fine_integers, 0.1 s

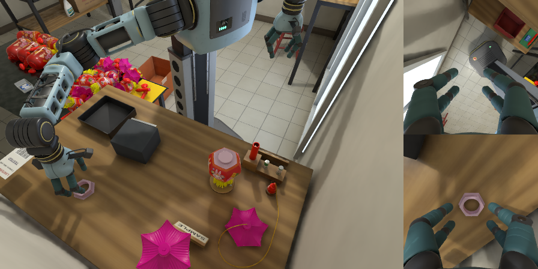R 187 -679 861, 0 0 -100, 90 -44 0, 60, tips 19 -38 131, 19 38 131, -19 38 131, -19 -38 131. L 287 75 1025, 0 0 -100, -63 -78 0, 42, tips 19 29 131, 19 -29 131, -19 -29 131, -19 30 131. Base. Camera 671 -593 1465, -49 40 -78, 64 77 -1
18686,-67861,86142,-26608,-16650,3,5974,1851,-3815,13098,1857,3780,13114,-1857,3780,13120,-1857,-3779,13104,28714,7476,102537,29604,-10426,-36,4246,1857,2921,13133,1857,-2945,13119,-1857,-2945,13119,-1857,2953,13116,0,0,0

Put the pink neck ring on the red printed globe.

18695,-67869,86009,-26628,-16654,41,5772,1851,-3562,13100,1857,3548,13115,-1857,3549,13120,-1857,-3547,13105,28700,7493,102545,29615,-10430,-35,4261,1857,2942,13136,1857,-2982,13124,-1857,-2982,13124,-1857,2990,13122,-4,-16,-3
